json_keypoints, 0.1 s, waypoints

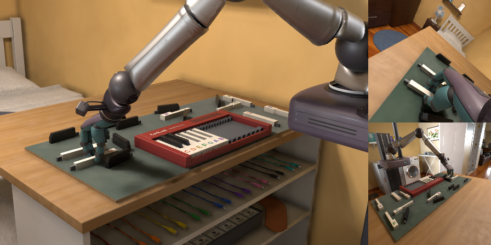R 548 413 27, 0 0 -100, 100 -1 0, 9, tips 15 35 124, 24 58 125, 6 59 125, -10 40 64, -21 39 57. Base. Camera -356 1037 496, 65 -69 -32, -72 -69 3
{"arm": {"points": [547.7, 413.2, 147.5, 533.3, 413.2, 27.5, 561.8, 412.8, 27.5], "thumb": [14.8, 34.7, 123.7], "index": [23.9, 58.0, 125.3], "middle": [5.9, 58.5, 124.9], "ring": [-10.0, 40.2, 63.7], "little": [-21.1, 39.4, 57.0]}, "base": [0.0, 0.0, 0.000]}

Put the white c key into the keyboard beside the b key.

{"arm": {"points": [547.6, 412.9, 148.3, 537.7, 413.0, 28.3, 557.7, 412.8, 28.3], "thumb": [16.8, 47.1, 120.4], "index": [22.6, 51.0, 123.4], "middle": [6.0, 52.5, 122.9], "ring": [-10.0, 40.2, 60.7], "little": [-20.1, 40.4, 54.6]}, "base": [0.0, -0.1, 0.000]}
